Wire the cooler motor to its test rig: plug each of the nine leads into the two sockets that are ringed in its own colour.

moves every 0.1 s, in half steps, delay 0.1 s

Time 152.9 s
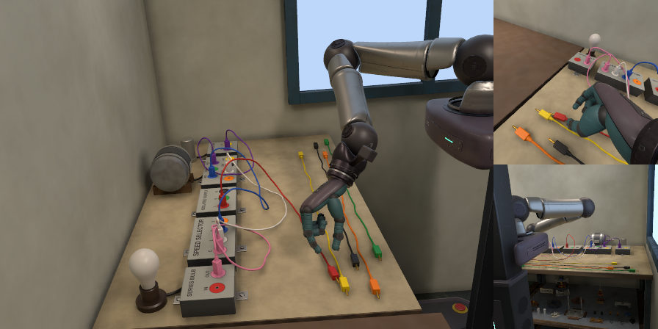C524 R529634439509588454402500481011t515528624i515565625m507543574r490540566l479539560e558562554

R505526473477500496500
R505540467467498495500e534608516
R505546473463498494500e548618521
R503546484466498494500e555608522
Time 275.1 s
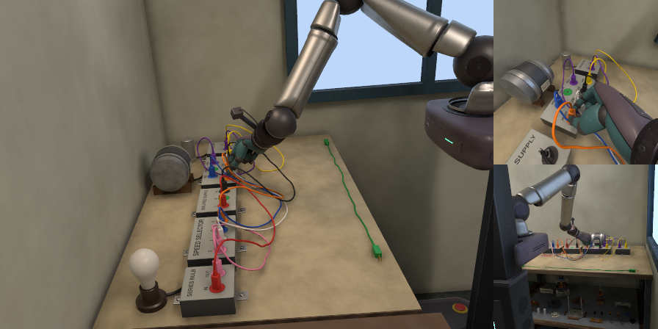C524 R476629532445583495489498599001t515535624i517557625m507545562r490543556l478542551e557519536

R507514495e488512492
R512520495500500484500
R511522496
R510526498
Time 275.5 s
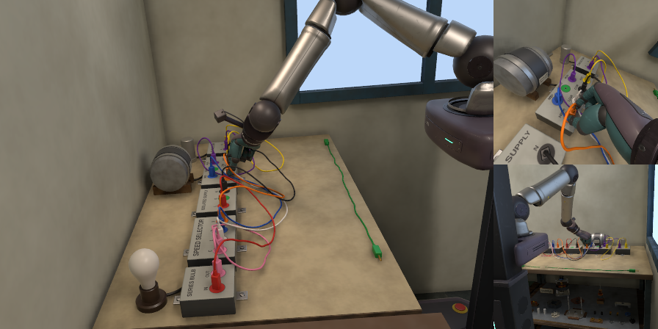C524 R476630532462592497488498599001t516535624i517557625m507545562r490543556l478542551e555520534

R508526497
R508524494
R511524494
R511522496
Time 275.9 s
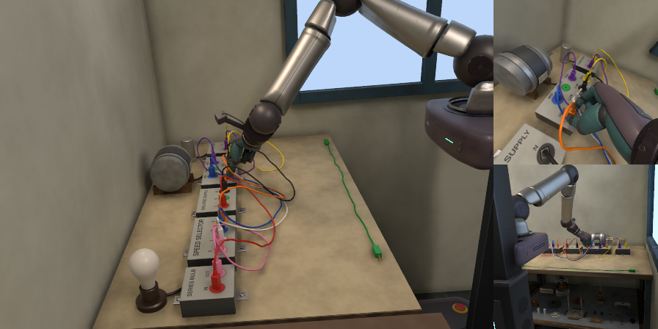C524 R476631532461592497489498599001t517535624i517557625m507545562r490543556l478542551e555520534

R505512497
R500500500
R497498500
hold
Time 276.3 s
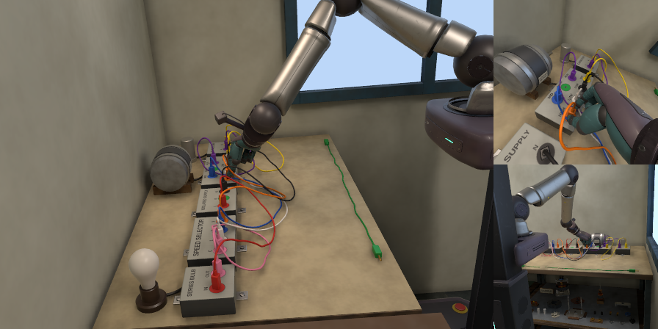C524 R476631532461592497489498599001t517535624i517557625m507545562r490543556l478542551e555520534

hold
R503500500
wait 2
Rt503530486i505470484m500500501r500500501
Rt501516494i502484493m499500503r500500503l501498502
Rt499500500i499501499m499500506r500498507l500499504
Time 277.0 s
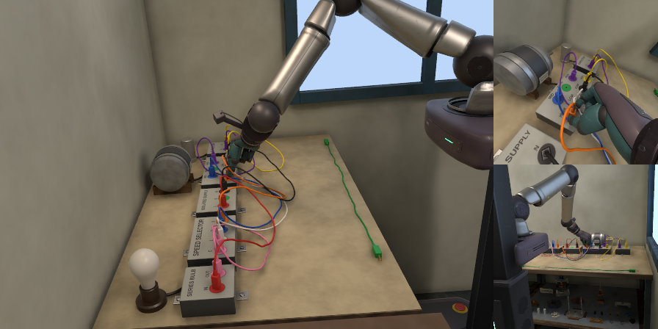C524 R476631532462593497488499599001t516535624i517557625m507545563r490543556l478542551e555520534

Rt499494501i499507500m500499506r500497508l500498505
Rt499493501i499508500m500499505r500498506l500499504
Rt499493500i499507500m500500503r500499503l500500502
Rt499494500i499505500m500500502r500500502l501500502
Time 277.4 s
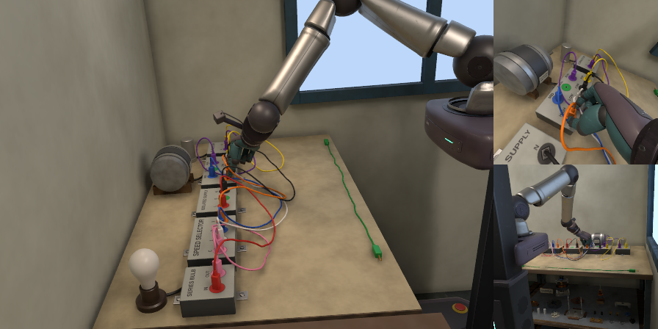C524 R476631532462593497488499599007t515531624i516563625m506544569r490540564l478539556e555520534

Rm500500502
R503494500i499502501m500500502l500500502
R508486499m500500502l500500502
R521468497m500500502
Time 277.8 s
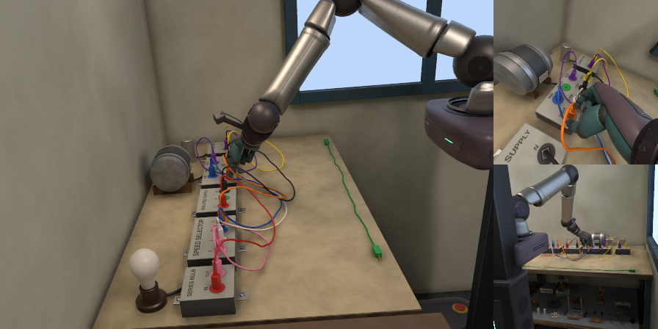C524 R476631532462593497488499599014t515527624i515567625m506544572r490540566l479539558e555520534

R538446490502498501500t500500501i500499500
R558430476500492503500t500502501
R576426458499482502500t500503500i500498500
R589434440497472500500i500498500
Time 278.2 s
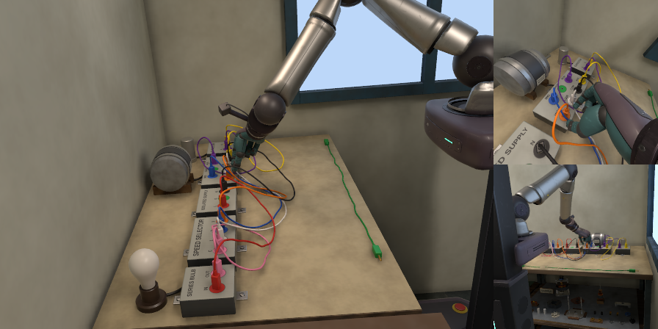C524 R481624531462592497487498599014t515526625i515567626m507544574r490540566l478539559e559513534

R595446427497462500500
R599460416497454500500e568432492
R601472411496450502500e562444493
R600484406496448502500e554456496
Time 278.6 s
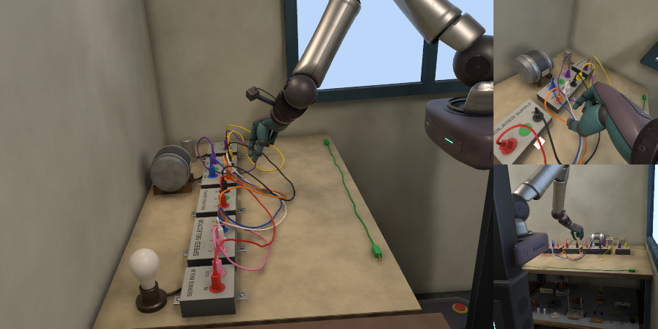C524 R495614520463592488469499595011t515529624i515566626m507544574r490540566l478539559e570499532

R601492405496448502500e544464496
R598498405496448502500e533476499
R598502402496448502500e524486503
R597508404496450502500e512496508
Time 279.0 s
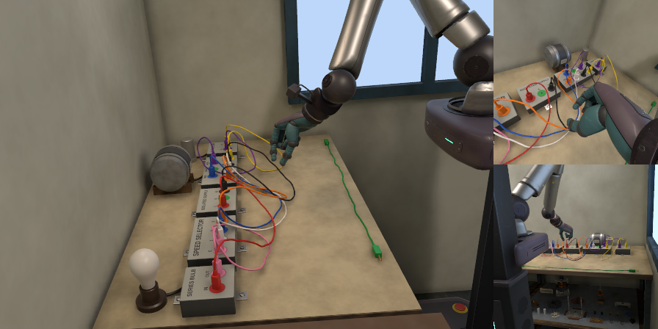C524 R510612506466591478446500584011t515529624i515566626m507544574r490540566l478539559e578493532

R595512403496450502500e499508513
R595516403496450502500
R594522404496448502500
R594528404496448502500
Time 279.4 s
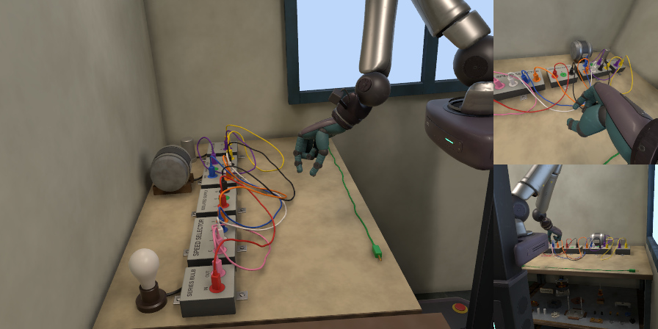C524 R527614488474591467422501563011t515529624i515566626m507544574r490540566l478539559e579493533

R591534404496448502500
R590540406496448502500
R587546409496448502500e411598502
R582554415496450502500
